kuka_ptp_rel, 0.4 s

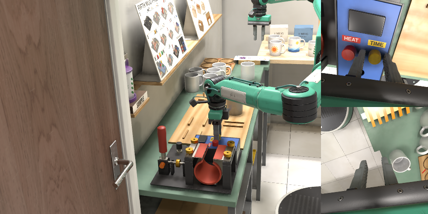R joints 143 63 -125 120 115 -91 -35, 454 -328 285, 0 -1 -100, 100 -8 0, 28. L joints 97 81 -102 116 89 -85 41, 469 445 91, -1 0 -100, 9 -100 0, 36. Torso joints 569. Base. Camera 69 1851 849, 38 -84 -39, -92 -38 -7

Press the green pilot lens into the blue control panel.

L: PTP_REL {A1 1.84, A2 -0.42, A3 2.38, A4 0.24, A5 2.20, A6 -3.57, A7 0.60}
L: GRIP(41.5)
